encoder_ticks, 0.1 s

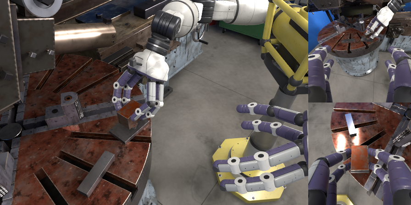R joints 99 -12 -76 52 -102 68 -72, 870 342 84, 42 46 -78, 74 -67 -1, 51, tips 29 -39 234, 29 38 234, -29 38 234, -29 -38 234. L joints 20 64 39 121 94 -91 83, 581 614 229, 78 -41 -47, -52 -85 -13, 202, tips 29 117 235, 29 -117 234, -29 -117 234, -29 117 234. Torso joints 553. Camera 809 962 725, -3 -72 -70, -100 5 -1
3169,1911,1182,2644,884,2818,1234,51,29,-39,234,29,38,234,-29,38,234,-29,-38,234,2272,2772,2489,3426,3120,1011,2987,202,29,117,235,29,-117,234,-29,-117,234,-29,117,234,553

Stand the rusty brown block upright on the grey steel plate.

3161,1904,1180,2636,870,2805,1235,36,29,-7,222,29,-5,216,-29,-3,217,-29,6,216,2272,2770,2492,3428,3120,1010,2987,202,29,117,235,29,-117,234,-29,-117,234,-29,117,234,553
